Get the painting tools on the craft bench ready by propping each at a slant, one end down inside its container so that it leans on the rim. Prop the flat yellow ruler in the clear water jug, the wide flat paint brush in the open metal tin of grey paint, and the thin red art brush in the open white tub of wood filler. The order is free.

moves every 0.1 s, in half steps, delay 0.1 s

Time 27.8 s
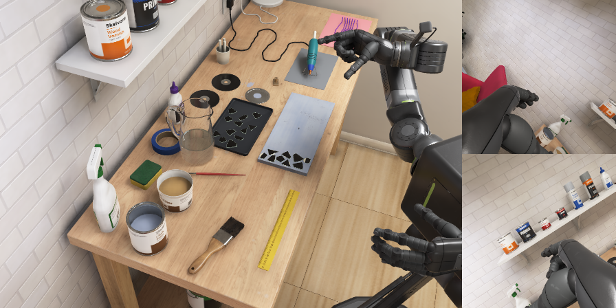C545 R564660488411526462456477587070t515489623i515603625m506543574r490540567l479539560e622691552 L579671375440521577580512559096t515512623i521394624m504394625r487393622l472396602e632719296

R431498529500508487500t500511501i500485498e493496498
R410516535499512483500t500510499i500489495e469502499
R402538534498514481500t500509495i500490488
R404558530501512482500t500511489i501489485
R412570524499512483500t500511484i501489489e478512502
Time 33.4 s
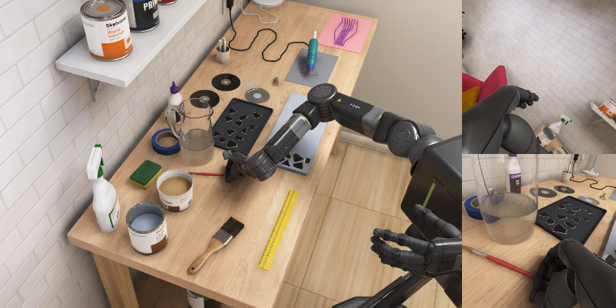C545 R501795513453588501502500600000t518537606i519553608m506543574r490540566l478539560e578737538 L579672375440521577580511559096t515512623i521394624m504394625r487393622l472396602e632719296

Rt500502498i501496498m500500498r500501498l501500498
R500496500m500500497r500500497
R500480500500500497500t500504498i501496498m500500497r500500497l501500497
R500462500499500496500t500505498m500500497r500500497
R497448500499500493500m500500497r500500497l500500498
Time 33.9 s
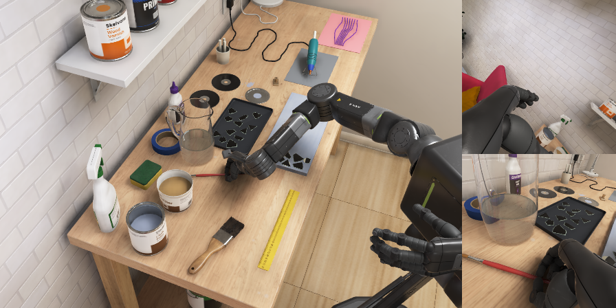C545 R501792513454589501502500600000t518536606i520552608m506543570r490540563l479539557e578735539 L578672375440521577580511559096t515512623i521394624m504394625r487393622l472396602e632719296

R494436499500500484500t500503499i500497499m500500497r500500497l500500498
R489424499500500474500r500501498l500501498
R490420497500500477500m500501498
R493424498499500486500m500501499
R499446498501500494500
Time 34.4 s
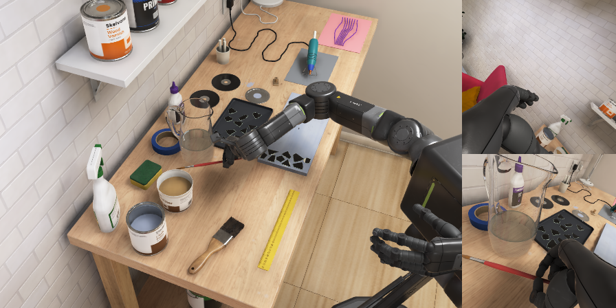C545 R499774513468595500502500600000t518536606i519552608m506544566r491541560l479540554e574732537 L578672375440521577580511559096t515512623i521394624m504394625r487393622l472396602e632719296

R500472500
R502492499
Rr499501500
R502498499
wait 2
R503496498
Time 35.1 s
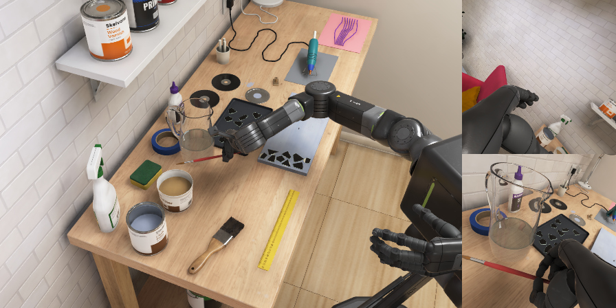C545 R499771513469595500502500600000t518536606i519552608m506544566r490541560l479540554e574732537 L578672375440521577580511559096t515512623i521394624m504394625r487393622l472396602e632719296

hold
hold
hold
R510476497505494493500
R518456496509490488500
R516448495510488487500e493474501
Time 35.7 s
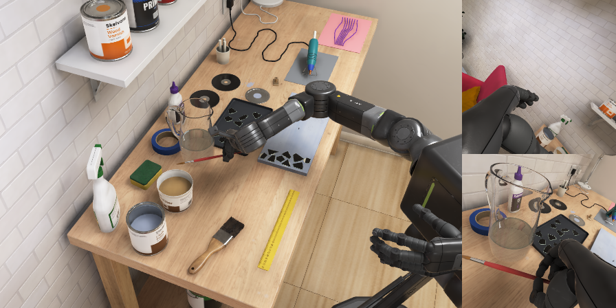C545 R500768513472596502499498600000t518536606i519552608m506544566r490541560l479540554e574731537 L578672375440522577580511559096t515512623i521394624m504394625r487393622l472396602e632719296

R512456493510488487500e490462500
R511460494509488488500e491450502
R511460494509490488500e491444502
R511460494509490488500e494442502
R509460493510488490500e494444499
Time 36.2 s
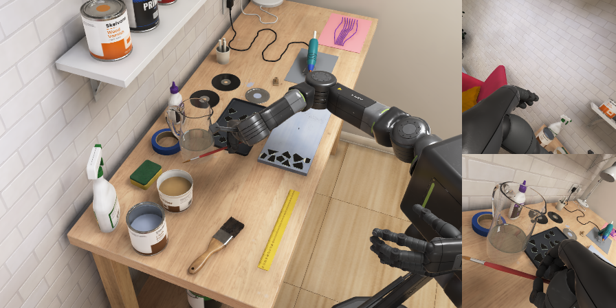C545 R504758512482598507489491599000t518536606i519552608m506544566r490541560l479540554e571719537 L578672375440521577580511559096t515512623i521394624m504394625r487393622l472396602e632719296

R509460493510488490500e495444497 Le504496499
R507460492511488489500e495446494 Le504498499
R505454491513484484500e493442488 Le503500498
R502444486518478484500e491432482
R498440481521474481500e490432477
